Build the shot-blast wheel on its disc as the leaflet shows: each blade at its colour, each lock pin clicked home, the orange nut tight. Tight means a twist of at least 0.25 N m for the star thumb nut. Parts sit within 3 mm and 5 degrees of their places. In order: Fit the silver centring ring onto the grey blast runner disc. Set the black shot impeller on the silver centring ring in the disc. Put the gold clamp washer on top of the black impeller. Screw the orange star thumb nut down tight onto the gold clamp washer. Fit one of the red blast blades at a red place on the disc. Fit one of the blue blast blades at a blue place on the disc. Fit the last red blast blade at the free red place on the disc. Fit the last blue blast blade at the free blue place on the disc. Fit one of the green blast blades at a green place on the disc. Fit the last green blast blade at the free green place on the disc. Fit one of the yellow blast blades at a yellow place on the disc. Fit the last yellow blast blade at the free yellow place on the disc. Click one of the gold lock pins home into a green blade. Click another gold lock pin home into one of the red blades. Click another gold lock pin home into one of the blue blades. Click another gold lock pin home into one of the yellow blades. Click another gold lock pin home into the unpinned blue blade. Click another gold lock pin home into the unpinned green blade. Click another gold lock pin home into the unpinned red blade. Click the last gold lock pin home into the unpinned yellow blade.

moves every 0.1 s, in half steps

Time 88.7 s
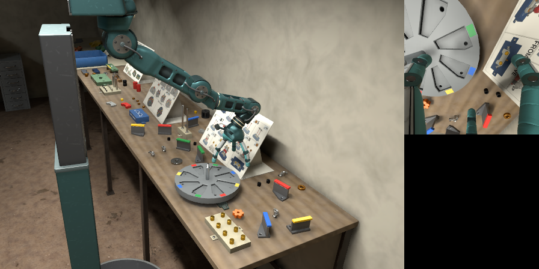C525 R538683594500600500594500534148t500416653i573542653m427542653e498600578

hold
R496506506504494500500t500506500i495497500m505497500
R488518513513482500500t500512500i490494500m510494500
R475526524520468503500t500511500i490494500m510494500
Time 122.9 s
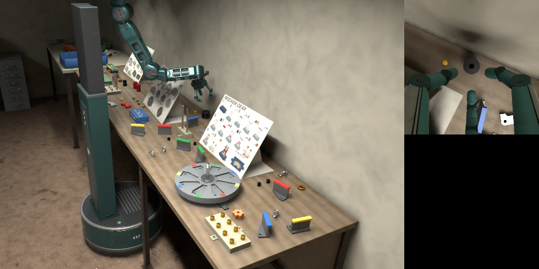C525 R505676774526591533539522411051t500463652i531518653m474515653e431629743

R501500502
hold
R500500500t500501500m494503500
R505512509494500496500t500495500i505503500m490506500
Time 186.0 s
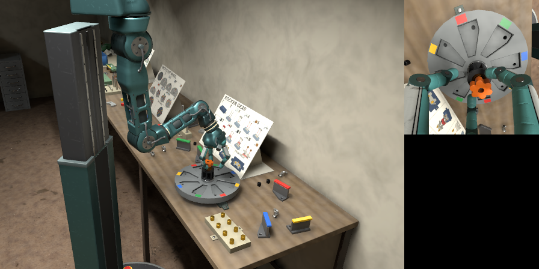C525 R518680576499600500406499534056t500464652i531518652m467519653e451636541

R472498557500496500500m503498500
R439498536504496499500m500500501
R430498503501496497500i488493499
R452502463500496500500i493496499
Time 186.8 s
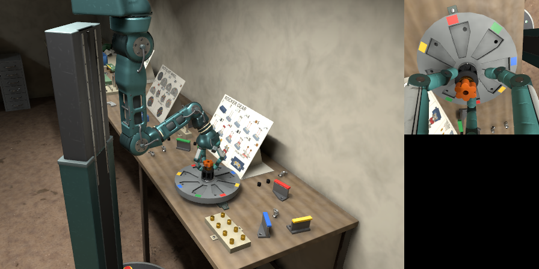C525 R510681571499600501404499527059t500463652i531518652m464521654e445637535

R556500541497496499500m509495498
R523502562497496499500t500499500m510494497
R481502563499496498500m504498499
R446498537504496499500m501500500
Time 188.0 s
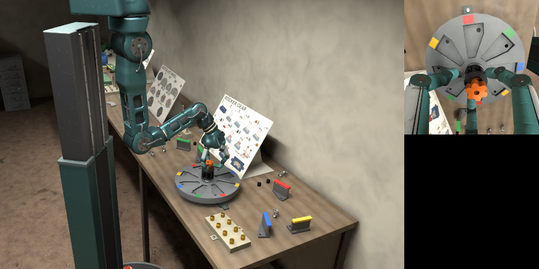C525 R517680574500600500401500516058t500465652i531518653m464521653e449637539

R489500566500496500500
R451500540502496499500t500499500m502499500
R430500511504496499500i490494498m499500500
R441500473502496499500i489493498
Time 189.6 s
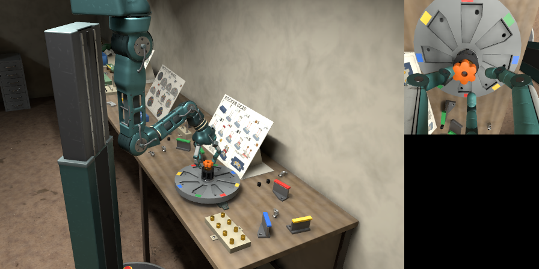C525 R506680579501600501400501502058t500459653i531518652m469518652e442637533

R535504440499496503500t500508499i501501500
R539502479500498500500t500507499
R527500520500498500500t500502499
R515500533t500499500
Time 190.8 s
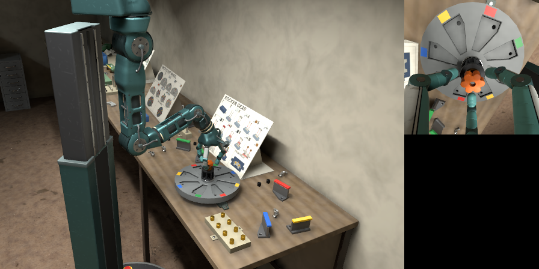C525 R512681577500600500403500474055t500464652i531518652m469518652e443637534

hold
Rt500502500i498499500m502499500
Rt500508500i493496500m507496500
Rt500511500i490494500m510494500
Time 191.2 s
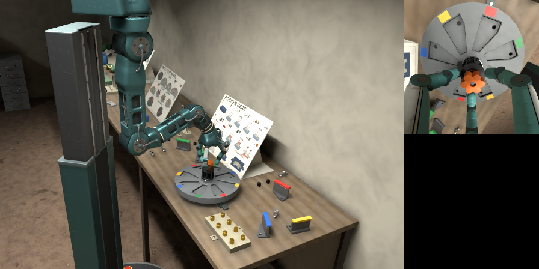C525 R512681577500600500403500474053t500465652i530518652m469518652e443637534

Rt500511500i490494500m510494500
Rt500504500i496498500m504498500
Rt500504498i493496497m507496497
Rt500512494i482490490m517490491
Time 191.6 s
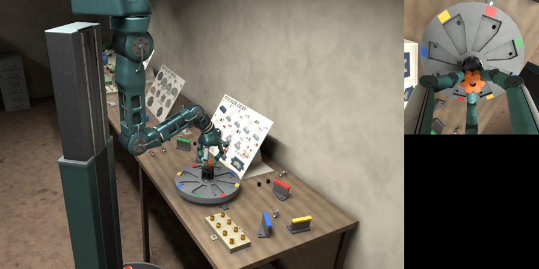C525 R512681577500600500403500474033t500477652i522513652m477513652e443637534

Rt500520489i472484482m527484483
Rt500520489i472484482m528484482
Rt500519490m527484483
Ri474485484m526485484
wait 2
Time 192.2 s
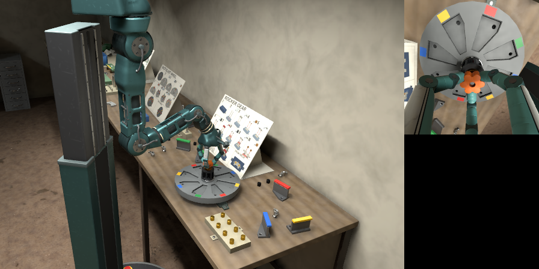C525 R512681577500600500403500474030t500478650i521512651m479512651e443637534

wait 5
R503496501502502499500
R503496501502514499500
R502496499500526500500
R502496499500532500500
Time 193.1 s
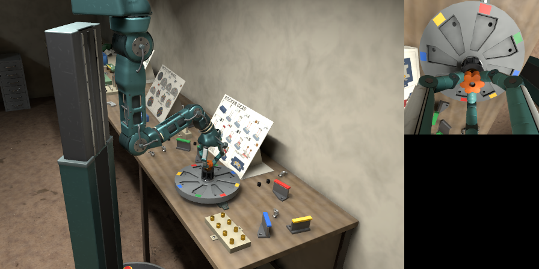C525 R512681577499600500401499486030t500478650i521512651m479512651e443637534

R502496499500532500500
R502496499500532500500
R502496499499532498500
R504496499499532498500
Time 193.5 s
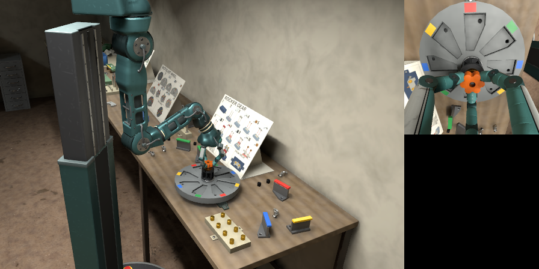C525 R512681577500600500400500510030t500478650i521512651m479512651e445637536

R504496499500534500500
R504496499500534500500
R504496499500532500500
R503496497500532500500
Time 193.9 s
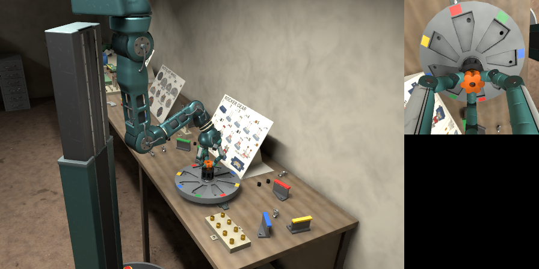C525 R512681577500600500405500532030t500478650i521512651m479512651e448637538

R503496497500534500500
R503496497500534500500
R501496497500532500500
R501496497500522500500
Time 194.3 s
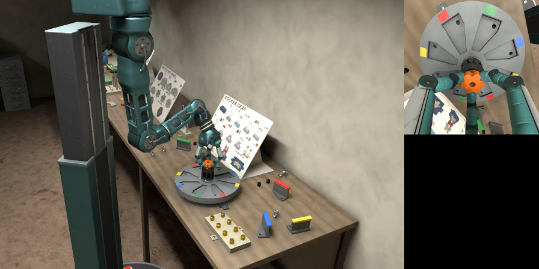C525 R512681577500600501415500552030t500478650i521512651m479512651e450637540

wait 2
Rt500514494i479488489m521488489
Rt500505498i493496497m507496497
Rt500499500i501500500m499500500
Rt500499500
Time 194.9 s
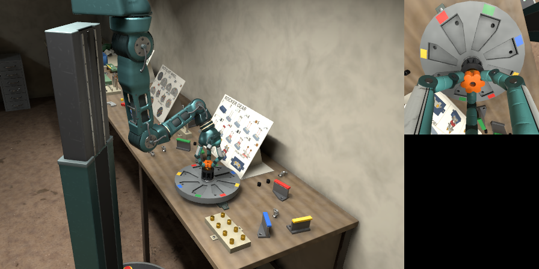C525 R512681577500600501415500553033t500477651i522513652m477513652e450637541

Rt500498500i501501500m499500500
Rt500498500m499501500
Rt500496499i502501499m498501499
Rt500497500i503501499m498501499
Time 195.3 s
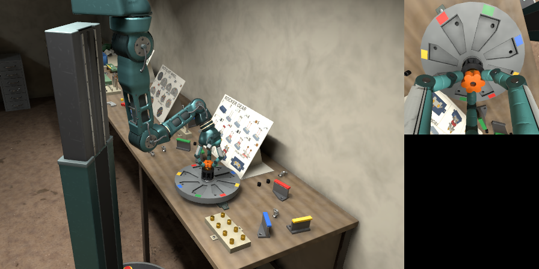C525 R512681576500600501416500554039t500474650i524514651m475515651e451636541

hold
Ri501501500
R500496500t500498501i501501501m499500501
R500476500t500497501i502501501
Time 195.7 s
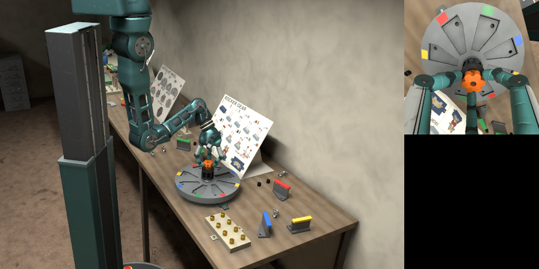C525 R512680576500600501416499554043t500472651i526515652m473515652e451636541

R504452500t500496501m499501501
R527436503497500503500
R551434506494498507500
R576462510495496508500
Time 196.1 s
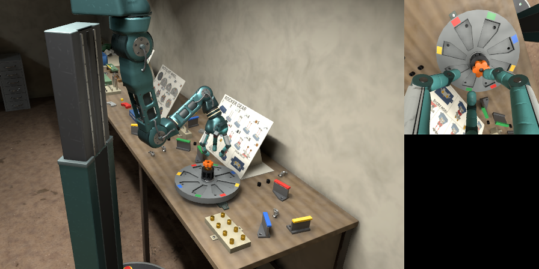C525 R520667577497600498416499553046t500468652i527516652m473516652e458635547

R591498509495494508500
R581514504498494505500
R556514502498494501500
R528508500
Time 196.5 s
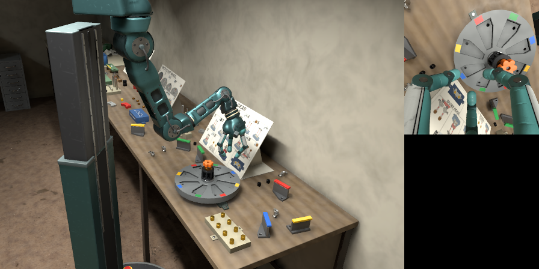C525 R535669579493600495413496550047t500468652i527516652m473516652e471631554

hold
hold
hold
hold
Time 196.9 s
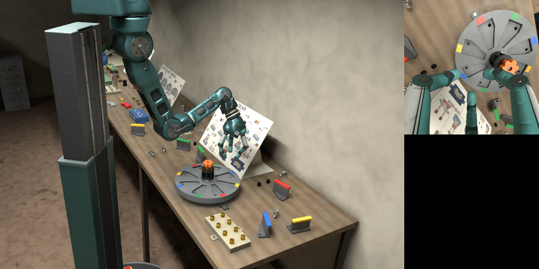C525 R535669579494600495413497550047t500468652i527516652m473516652e472631554

B504500499
B517500497
B533500496
B544500497
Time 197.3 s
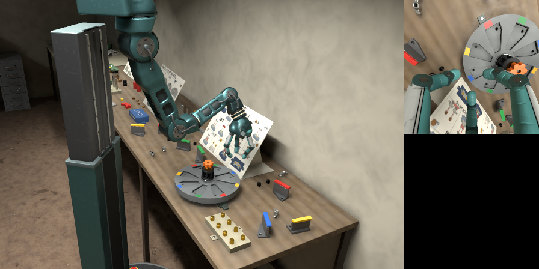C525 R544669575495600495414498551047t500468652i527516652m473516652e479631552

B548500496
R510504498501500502500 B544500495
B532500496
B516500498
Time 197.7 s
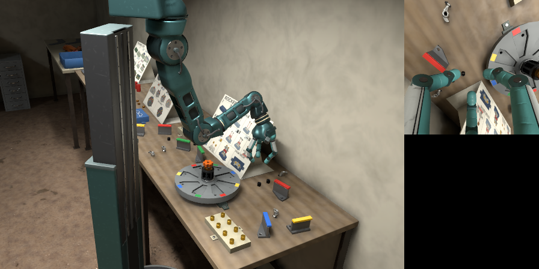C525 R564670570493600496415496553047t500468652i527516652m473516652e497631548

hold
hold
hold
hold
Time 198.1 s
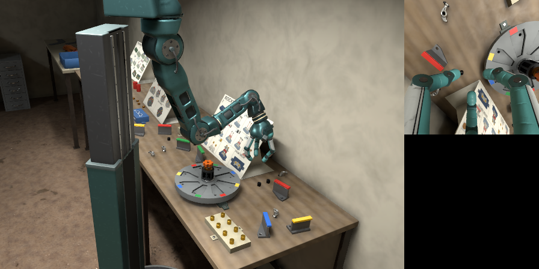C525 R561669571494600496415497552047t500468652i527516652m473516652e498631548

hold
hold
hold
hold
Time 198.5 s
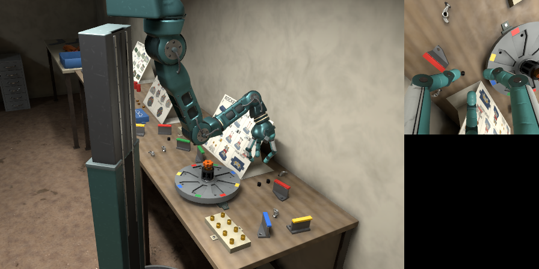C525 R563669570494600496415497553047t500468652i527516652m473516652e498631548

hold
R523512500500496500500m501500500
R551528498501492497500t500501500i498499500m502499500
R575540495503486497500t500509497i488493496m512493496
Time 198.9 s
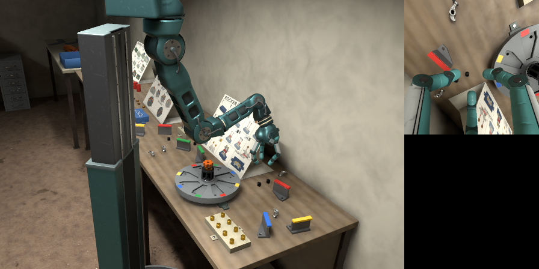C525 R570673570495600496413497549044t500469652i526515652m474515652e501630548

R588546497504484494500t500503500i497498500m502499500
R588546495504484494500t500507498i491495497m509495497
R581542495504484494500t500498502i504502502m496502502
R564532495504486494500
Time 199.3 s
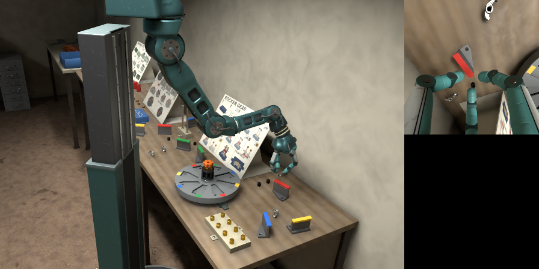C525 R588683570497600498407498538033t500474651i521512651m479512651e512624550

R545522496504490494500
R525512497
hold
hold
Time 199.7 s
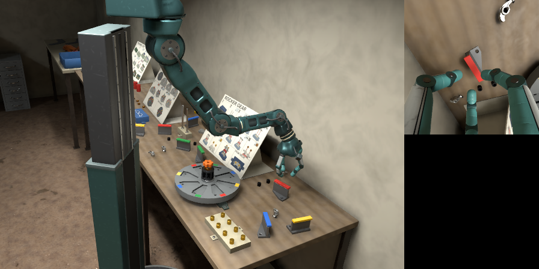C525 R593685569499600500406499535039t500472652i524514652m476514652e516622550

hold
R501522502
R501544502501498497500
R500554500
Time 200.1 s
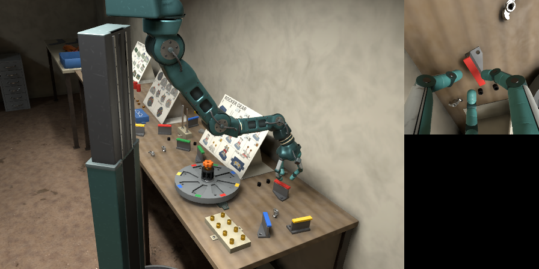C525 R593691569500600500406500534039t500472652i524514652m476514652e516622550

R499556498
R500548500
R500538500
R497530497
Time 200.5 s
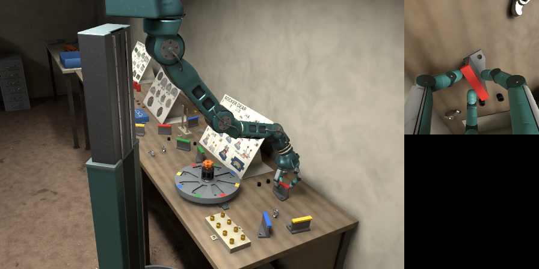C525 R593701569500600500406500534039t500472652i524514652m476514652e519620551

R493524494
R493512494
hold
hold
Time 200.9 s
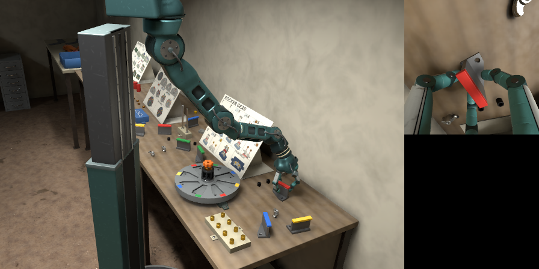C525 R592704568501600500406501534039t500472652i524514652m476514652e519620551

hold
Rt500503500i498499500m502499500
Rt500505500i496498500m504498500
Rt500505500
R500500500t500505500i496498500m504498500
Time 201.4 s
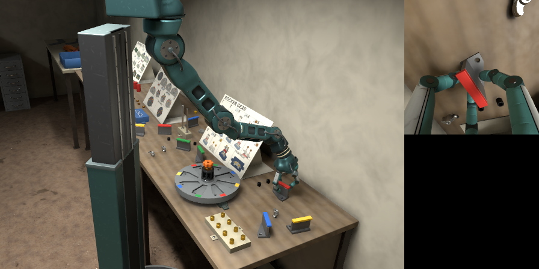C525 R592704568501600500406501534031t500477652i521512652m479512652e519620551

Rt500505500i496498500m504498500
Rt500505500i496498500m504498500
Rt500505500i496498500m504498500
Rt500505500i496498500m504498500
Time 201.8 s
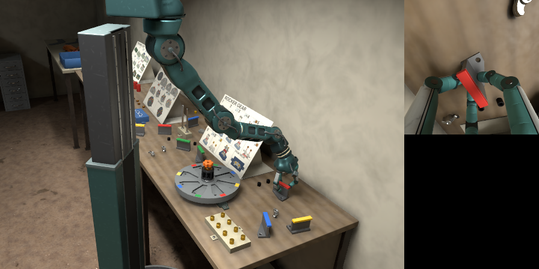C525 R592704568501600500406501534020t500482653i517510652m483510652e519620551

Rt500506500i496498500m504498500
Rt500506499i496498500m504498500
Rt500506499i501500500m504498500
Rt500501499m504497500
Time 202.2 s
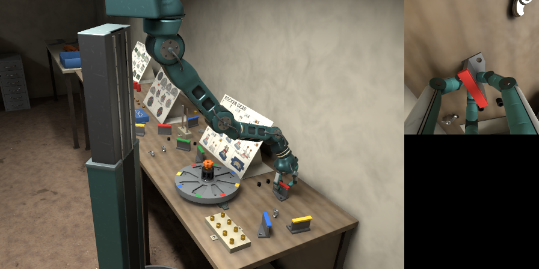C525 R592704568501600500406500534013t500487653i516509653m488507653e519620551

Rm504497500
Ri499500500m505497500
Rm505497500
Rm506497499
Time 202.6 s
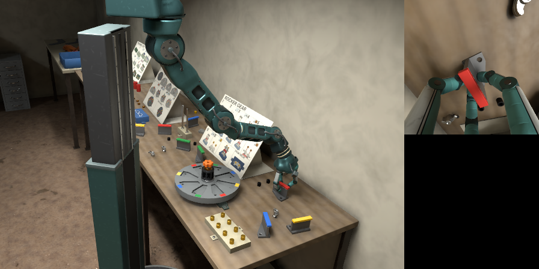C525 R592704569501600500406500534012t500487652i517510653m492505654e519620551

Rt500505498i493496497m507496496
Rt500514493i481489489m517490487
Rt500520488i473484481m524486479
Rt500513492i478487486m518489486
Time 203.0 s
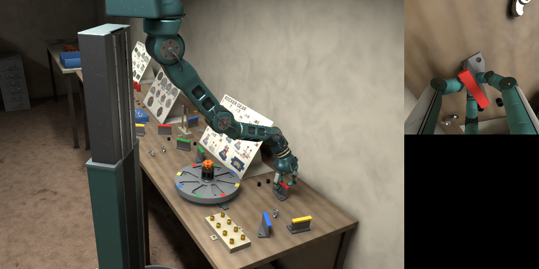C525 R591704568500600500406500534003t500492650i515509652m496502650e519620551

R503496501t500512493
R503480501500500500500
R502458499498500501500
R502430499t500514492i476486484m520488484
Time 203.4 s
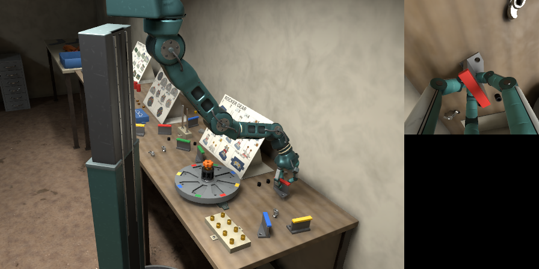C525 R592698568500600499406500534003t500492650i515509652m496502650e517621550

R497408499t500516490i473485481m523487481
R478402498500502500500t500518488i471483478m525485478
R451410495501504502500i471483479
R420430492499506503500t500518489
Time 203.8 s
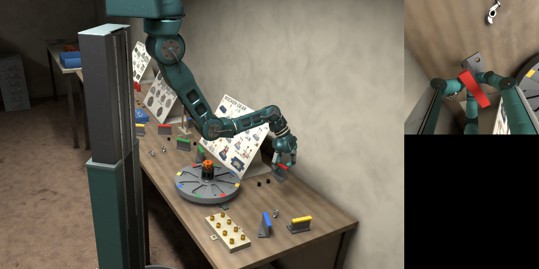C525 R585678567500600500407500536002t500492649i514508652m496502650e510626548

R396452490497510503500
R382472489496512506500
R380482487496512506500
R377488486498512505500
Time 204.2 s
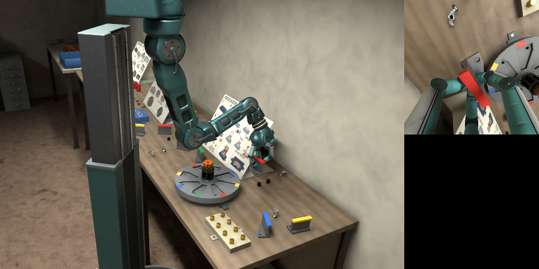C525 R559673564498600497410499544002t500493650i514508652m496502650e493633543

R377490486498512505500
R377494484498512505500
R380500483498512505500
R389518484498510505500
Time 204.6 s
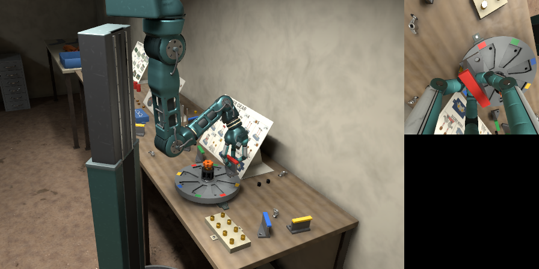C525 R533672561495600497414498551002t500493650i514508652m496502650e475637533

R407538486498508505500
R445556491
R482566498
R500560500
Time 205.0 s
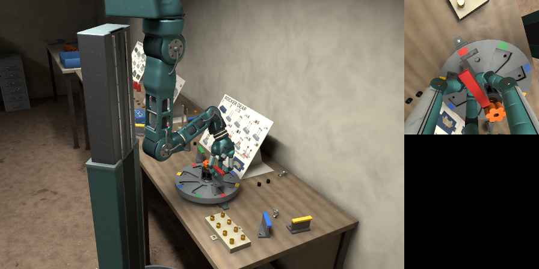C525 R523685559493600496416497553002t500493650i514508652m496502650e466636525

R502546499
R500524500
R498506501
hold
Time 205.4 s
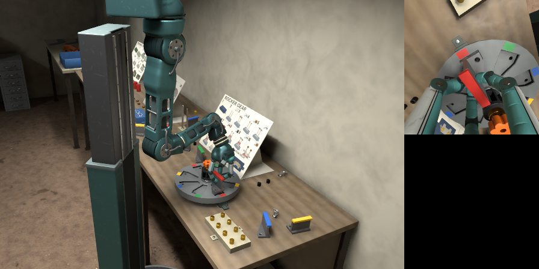C525 R523690559493600496416497554002t500493650i514508652m496502650e465636524

hold
R499504498503500503500
R501508497507500506500
R501510497
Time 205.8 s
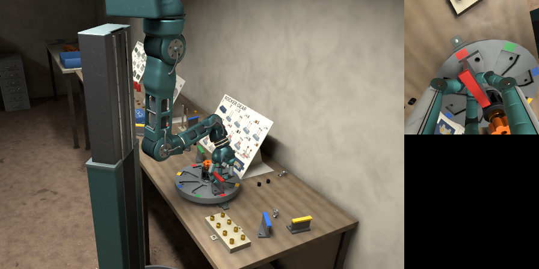C525 R523692559491600499416493553002t500493650i514508652m496502650e465636524

R500510500
R500510500
R500508500
R500504500
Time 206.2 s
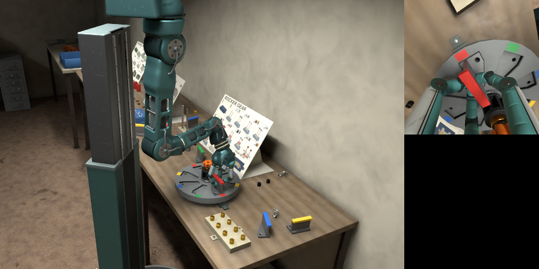C525 R523694559491600499416493553002t500493650i514508652m496502650e465636525

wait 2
R500500500t500515491i474485482m522487482
R500498500t500502497i487492491m507496493
Rt500487502i502501499m488507501
R500496500t500482502i508505500m482511502
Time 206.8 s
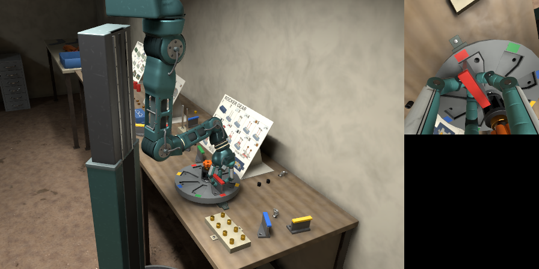C525 R523694559491600499416493553012t500485650i516509651m491505650e465636525

Rt500484503i509505501m481511503
Rm488507502
R499498498i503502501m496502501
R500494500
